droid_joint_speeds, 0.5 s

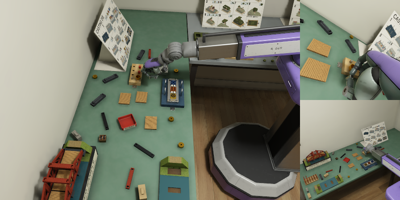R joints 0 80 148 -18 -46 29, 781 -23 92, 1 0 -100, 94 -35 1, 0, tips 17 38 103, 19 60 104, 7 34 78, -9 30 71, -18 31 63. Torso joints 702. Base. Camera 746 916 975, 2 -66 -75, -100 -6 2

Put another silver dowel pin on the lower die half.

[-0.35, -0.11, -0.117, -0.44, -0.23, 0.91, 1.00, 0.000, 0.000, 0.000, 0.000, 0.000, 0.000, 0.000, 0.000, 0.000, 0.000, 0.000, 0.000, 0.000, 0.000, 0.000, 0.000, 0.000, 0.000, 0.000]
